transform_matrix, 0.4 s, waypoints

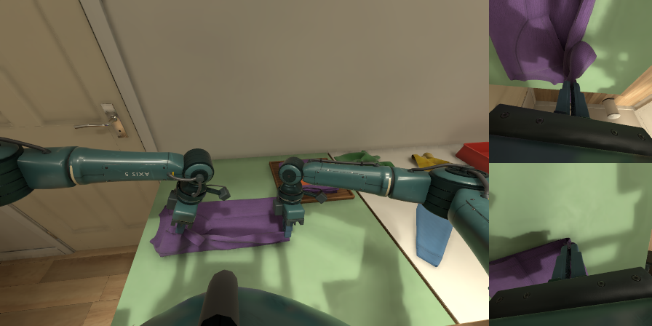R 385 -167 824, -30 1 -95, -95 0 30, 5. L 389 138 898, -10 37 -93, -99 3 12, 4. Base. Head -6 40. Camera 114 -9 1343, 76 -7 -65, -10 -100 0
right matrix: -0.002 -0.954 -0.300 0.385 -1.000 0.001 0.005 -0.167 -0.005 0.300 -0.954 0.824; gripper: 0.005
left matrix: -0.070 -0.992 -0.102 0.389 -0.930 0.028 0.365 0.138 -0.360 0.121 -0.925 0.898; gripper: 0.004
base: 0.000 0.000 0.000
head: -0.098 0.701

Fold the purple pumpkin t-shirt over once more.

right matrix: -0.003 -0.914 -0.407 0.395 -1.000 -0.001 0.008 -0.166 -0.008 0.407 -0.914 0.818; gripper: 0.007
left matrix: -0.218 -0.962 -0.164 0.419 -0.936 0.159 0.314 0.139 -0.276 0.222 -0.935 0.879; gripper: 0.007
